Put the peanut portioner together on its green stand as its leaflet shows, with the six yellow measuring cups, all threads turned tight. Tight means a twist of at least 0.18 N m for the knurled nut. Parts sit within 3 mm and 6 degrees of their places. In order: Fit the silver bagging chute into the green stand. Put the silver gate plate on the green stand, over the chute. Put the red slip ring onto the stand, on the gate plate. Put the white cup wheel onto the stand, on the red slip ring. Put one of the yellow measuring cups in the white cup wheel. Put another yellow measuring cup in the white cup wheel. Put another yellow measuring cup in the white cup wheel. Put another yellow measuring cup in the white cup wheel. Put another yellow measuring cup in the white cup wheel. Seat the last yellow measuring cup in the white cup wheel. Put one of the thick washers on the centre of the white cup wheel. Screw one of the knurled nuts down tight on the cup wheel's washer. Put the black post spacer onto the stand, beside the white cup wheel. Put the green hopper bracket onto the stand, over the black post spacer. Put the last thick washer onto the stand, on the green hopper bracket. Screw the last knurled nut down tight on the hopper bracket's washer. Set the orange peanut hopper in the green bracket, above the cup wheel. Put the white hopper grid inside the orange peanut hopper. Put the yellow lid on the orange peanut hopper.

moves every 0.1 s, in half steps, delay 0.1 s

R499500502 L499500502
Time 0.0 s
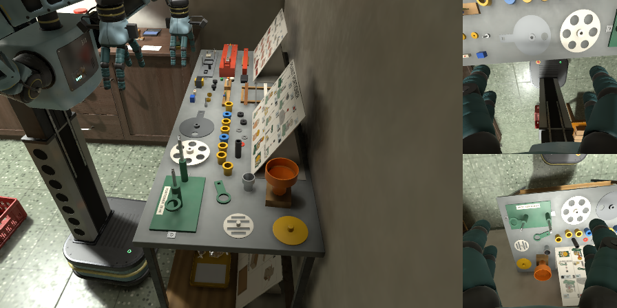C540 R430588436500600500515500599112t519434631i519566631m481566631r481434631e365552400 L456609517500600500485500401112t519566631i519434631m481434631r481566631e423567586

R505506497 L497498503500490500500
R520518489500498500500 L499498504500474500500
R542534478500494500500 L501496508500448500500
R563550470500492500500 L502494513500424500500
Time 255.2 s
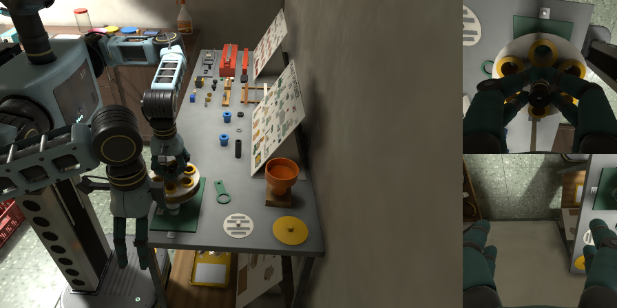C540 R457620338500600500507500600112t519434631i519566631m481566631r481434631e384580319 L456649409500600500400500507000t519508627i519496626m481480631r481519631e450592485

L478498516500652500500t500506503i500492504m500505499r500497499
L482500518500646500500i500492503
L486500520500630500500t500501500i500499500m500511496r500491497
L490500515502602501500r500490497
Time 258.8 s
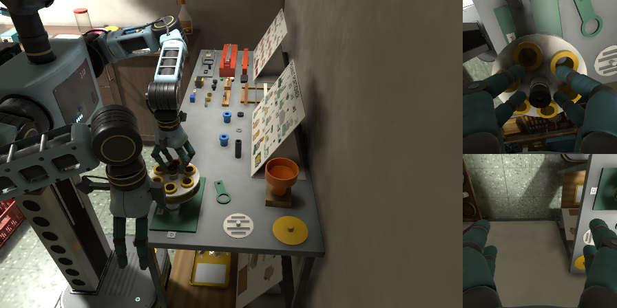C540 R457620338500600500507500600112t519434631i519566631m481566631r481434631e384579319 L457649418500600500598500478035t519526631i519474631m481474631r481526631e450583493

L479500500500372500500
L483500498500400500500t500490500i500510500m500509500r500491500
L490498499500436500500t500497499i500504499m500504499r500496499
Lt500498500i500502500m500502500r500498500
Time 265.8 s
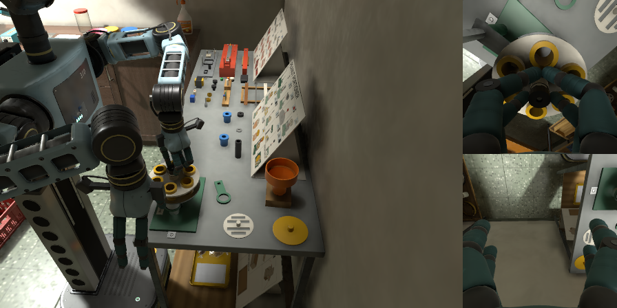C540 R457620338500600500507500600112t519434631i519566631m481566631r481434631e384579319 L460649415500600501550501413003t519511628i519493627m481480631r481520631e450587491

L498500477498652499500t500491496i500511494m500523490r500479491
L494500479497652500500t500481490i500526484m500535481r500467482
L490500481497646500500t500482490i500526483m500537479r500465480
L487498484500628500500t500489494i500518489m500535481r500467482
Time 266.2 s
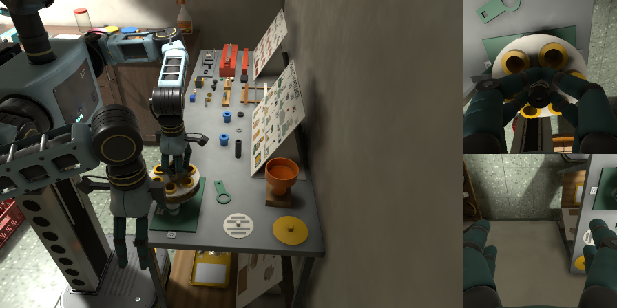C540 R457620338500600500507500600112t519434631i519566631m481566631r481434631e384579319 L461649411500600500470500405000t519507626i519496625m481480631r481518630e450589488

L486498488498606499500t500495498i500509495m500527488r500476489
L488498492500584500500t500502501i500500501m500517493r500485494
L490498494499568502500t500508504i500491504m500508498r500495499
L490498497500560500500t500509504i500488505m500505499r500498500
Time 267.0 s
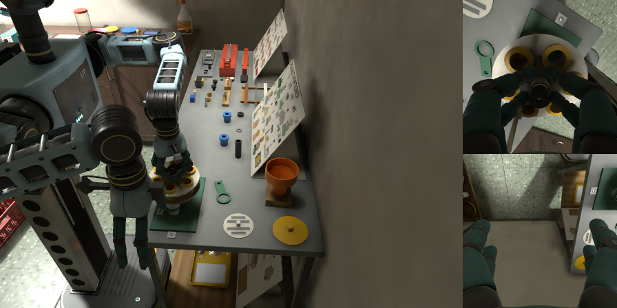C540 R457620338500600500507500600112t519434631i519566631m481566631r481434631e384579319 L458649409500600500407500463000t519509628i519494626m481480631r481519631e450592485

L489500498500554500500t500489494i500517489m500535481r500467482
L489498501500552500500t500495498i500508496m500527488r500475489
L489498501500554500500t500502501i500499500m500518493r500485494
L489498501500554500500t500508503i500490504m500508498r500495498
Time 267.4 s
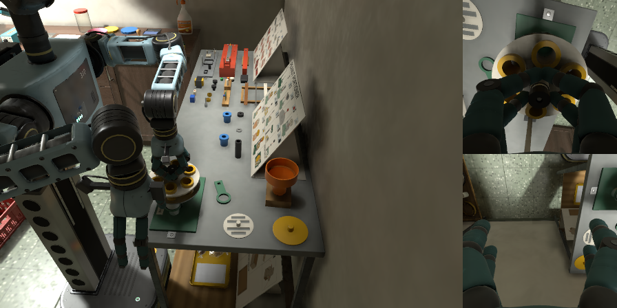C540 R457620338500600500507500600112t519434631i519566631m481566631r481434631e384579319 L457649408500600500400500492000t519508627i519497625m481480631r481519631e450592485

L487500502500554500500t500509503i500487504m500505498r500497499
L488500505500554500500t500504502i500493503m500508498r500494498
L489500506500554500500t500491497i500512495m500522491r500479492
L489498506499554502500t500481490i500527484m500535481r500467482
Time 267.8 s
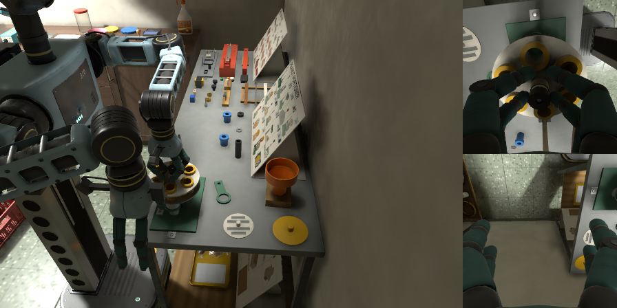C540 R457620338500600500507500600112t519434631i519566631m481566631r481434631e384579319 L455649408500600500402500521012t519515630i519487628m481480631r481520631e450593485

L489498506500554500500t500481489i500527483m500537479r500465480
L489498506500554500500t500489494i500517489m500535481r500467482
L491498508500554500500t500495498i500508496m500527488r500476489
L491498508500554500500t500502501i500499500m500517493r500485494
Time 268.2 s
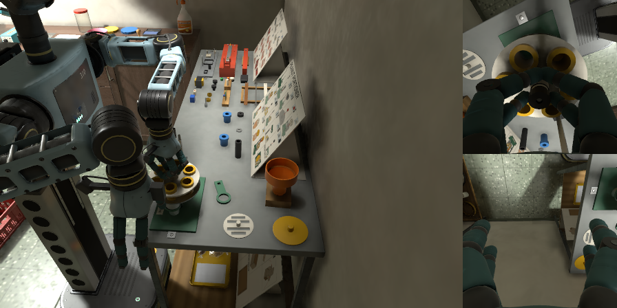C540 R457620338500600500507500600112t519434631i519566631m481566631r481434631e384579319 L454649409500600500412500548000t519507626i519497624m481481631r481518630e450593485

L491498508500550500500t500508503i500489504m500507498r500495498
L492498506500540500500t500509503i500487505m500504499r500497499
L495498506500530500500t500505502i500493503m500508498r500494498
L496500507500522500500t500491496i500512495m500522491r500479492
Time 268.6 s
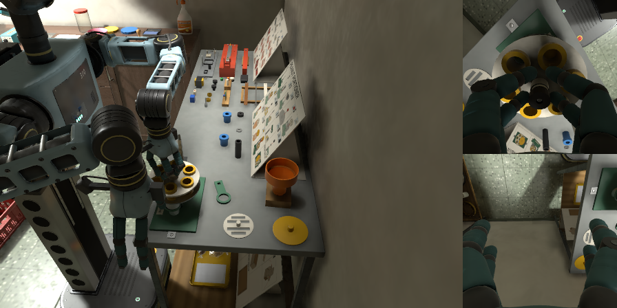C540 R457620338500600500507500600112t519434631i519566631m481566631r481434631e384579319 L453649409500600500427500569012t519515629i519487628m481479631r481520630e450593486

L498500506500520500500t500480490i500527484m500534482r500467483
L498500506500518500500t500481490i500527483m500536479r500465480
L499498507500522500500t500489494i500517489m500534481r500467482
L498498509500532500500t500495498i500508496m500526488r500475489
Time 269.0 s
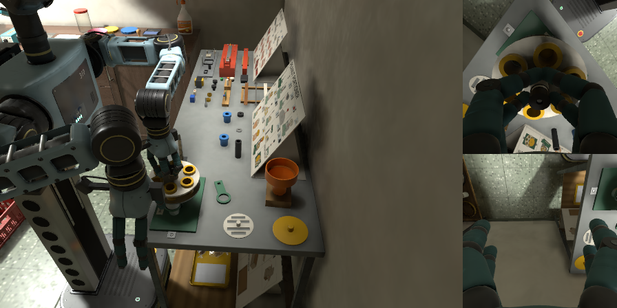C540 R457620338500600500507500600112t519434631i519566631m481566631r481434631e384579319 L452649410500600500435500576000t519507626i519497624m481481630r481519630e450594487

L497498510500538500500t500502501i500499501m500517494r500484494
L495498509500536500500t500508503i500490504m500507498r500494498
L496500507500528500500t500509503i500487504m500504499r500497499
L495500506500524500500t500505502i500493503m500508498r500494498
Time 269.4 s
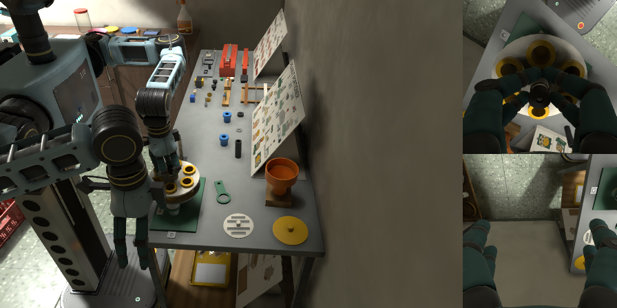C540 R457620338500600500507500600112t519434631i519566631m481566631r481434631e384579319 L452649411500600500448500586000t519510627i519494626m481480631r481519630e451594487

L496500505500520500500t500491497i500511495m500522491r500479492
L496498505500518500500t500481491i500527485m500534482r500467483
L496498505500522500500t500481490i500527483m500537479r500465480
L496498507500532500500t500489494i500517489m500535481r500467482
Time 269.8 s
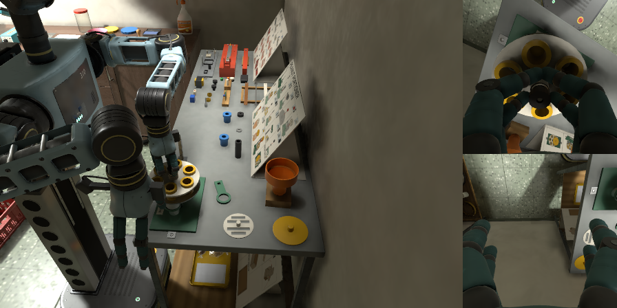C540 R457620338500600500507500600112t519434631i519566631m481566631r481434631e384579319 L452649411500600500460500592000t519507626i519497625m481481631r481519630e451594488

L495498509500538500500t500495498i500508496m500526488r500475489
Lt500502501i500499501m500517494r500484494
Lt500508503i500489504m500506498r500494498
L502500504t500509503i500487504m500503499r500497499
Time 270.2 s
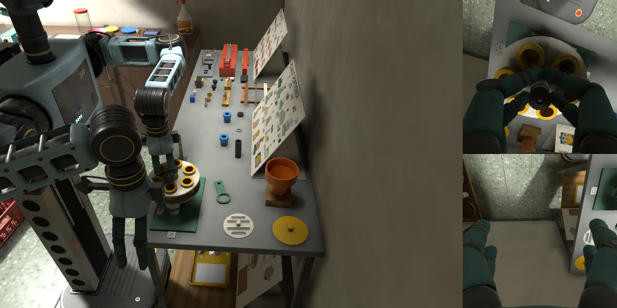C540 R457620338500600500507500600112t519434631i519566631m481566631r481434631e384579319 L451649412499600500475500597000t519509627i519496625m481481631r481519630e451594489

Lt500504502i500493503m500507498r500494498
L502500504500502500500t500491496i500512494m500522491r500479491
Lt500480491i500527485m500534482r500466483
Lt500481490i500527483m500536479r500464480
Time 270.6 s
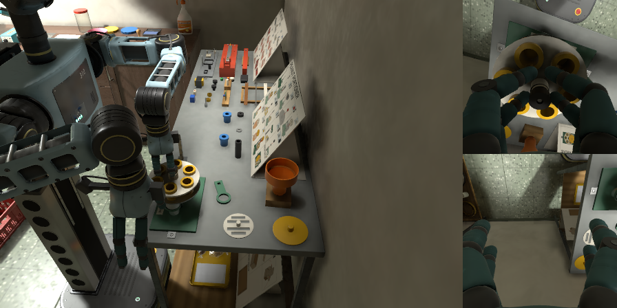C540 R457620338500600500507500600112t519434631i519566631m481566631r481434631e384579319 L451649412499600500477500597007t519513629i519489628m481481631r481520630e451594489

Lt500489494i500517489m500534481r500466482
L500500503t500495498i500508496m500526488r500475489
Lt500502501i500499501m500516494r500484495
Lt500508503i500489504m500506498r500494498
Lt500509503i500487504m500503499r500497499
Lt500506502i500490503m500504499
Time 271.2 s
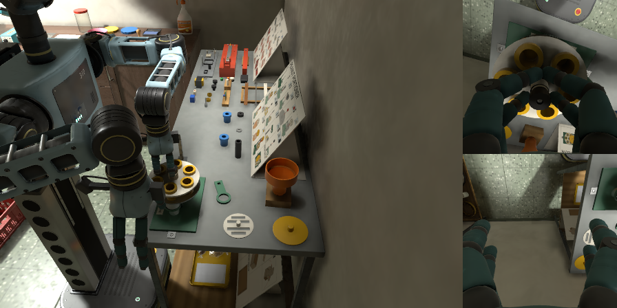C540 R457620338500600500507500600112t519434631i519566631m481566631r481434631e384579319 L451649412499600500477500597000t519510628i519494626m481481631r481520631e451594489

L497500503t500502501i500496502r500496499
hold
Lt500499500i500501501
hold
hold
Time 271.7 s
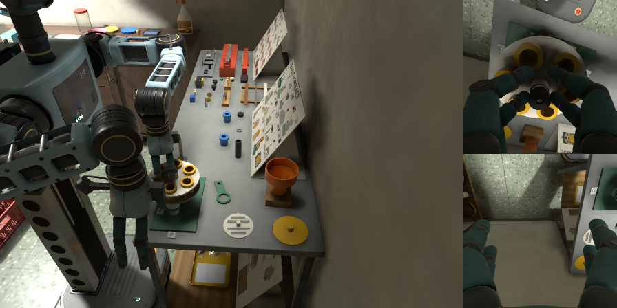C540 R457620338500600500507500600112t519434631i519566631m481566631r481434631e384579319 L451649412499600500477500597014t519516630i519486630m481480631r481521631e451594489

Lt500503501i500497501m500502500r500499500
Lt500508501i500491501m500497500r500503500
Lt500509501i500489501m500495500r500505500
Lm500495500
L499498502t500503500
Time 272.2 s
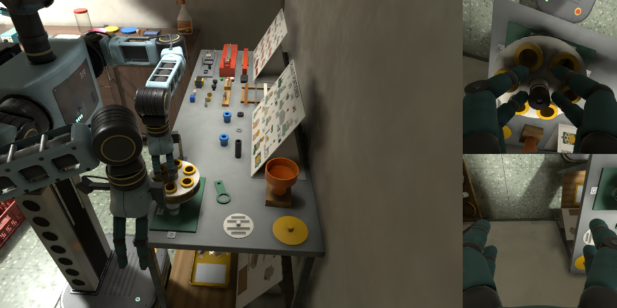C540 R457620338500600500507500600112t519434631i519566631m481566631r481434631e384579319 L451649412499600500477500597030t519523631i519478631m481477631r481524631e451594489

hold
Lt500501500
L499498502500492500500
L501498498500470500500
L505498494500440500500
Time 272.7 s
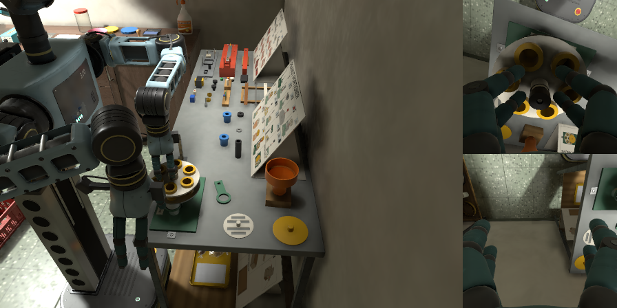C540 R457620338500600500507500600112t519434631i519566631m481566631r481434631e384579319 L451649412499600500477500597035t519525631i519475631m481474631r481526631e451594489

L510500488500406500500
L513500485501382498500
L515500486501368498500
L516498490500366497500
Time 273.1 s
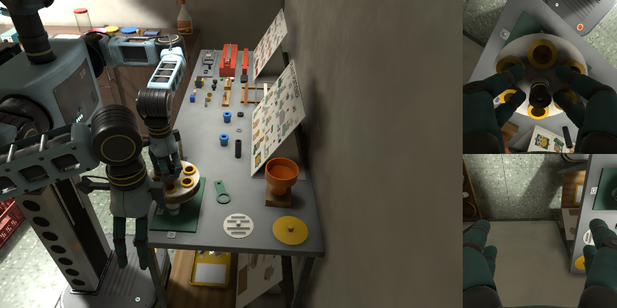C540 R457620338500600500507500600112t519434631i519566631m481566631r481434631e384579319 L453649410499600500439499579035t519525631i519475631m481474631r481526631e450594487

L516498493498380499500
L515498497498402499500
L508498499498438499500
hold
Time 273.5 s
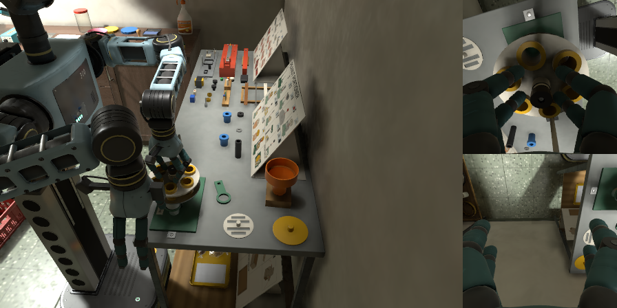C540 R457620338500600500507500600112t519434631i519566631m481566631r481434631e384579319 L456649408499600500403499525035t519525631i519475631m481474631r481526631e450593485

hold
hold
L497500503
hold
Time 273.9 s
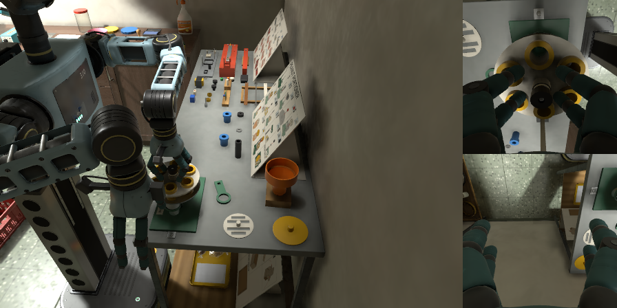C540 R457620338500600500507500600112t519434631i519566631m481566631r481434631e384579319 L456649408500600500401500511035t519525631i519475631m481474631r481526631e450593485

hold
L495500503
Lt500492500i500508500m500508500r500492500
L495498503t500496499i500505499m500506499r500495499
Lt500499500i500501500m500501500r500500501
Lt500496500i500504500m500502500r500501500
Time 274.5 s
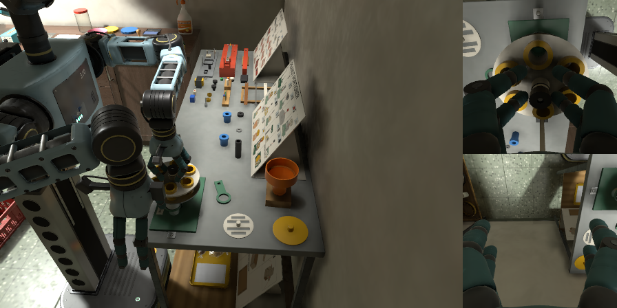C540 R457620338500600500507500600112t519434631i519566631m481566631r481434631e384579319 L456649408500600500401500511026t519521631i519479631m481479631r481522631e450593485

Lt500496500m500500501
Lt500496500m500499500
Lt500496500i500504500m500499500
Lt500493498i500511497m500513496r500488497
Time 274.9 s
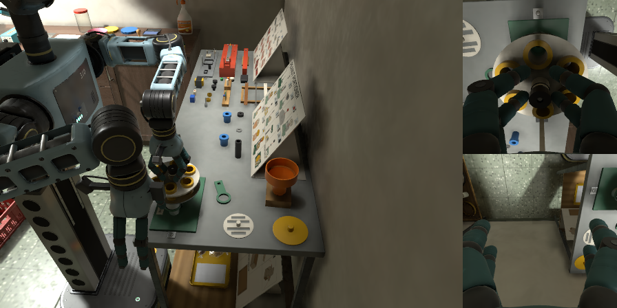C540 R457620338500600500507500600112t519434631i519566631m481566631r481434631e384579319 L456649408500600500401500511019t519518631i519482631m481478631r481523631e450593485

Lt500485493i500524489m500528489r500474490
Lt500499500i500501500m500503499r500499500
Lt500496499i500507497m500515494r500486495
Li500504499m500514495
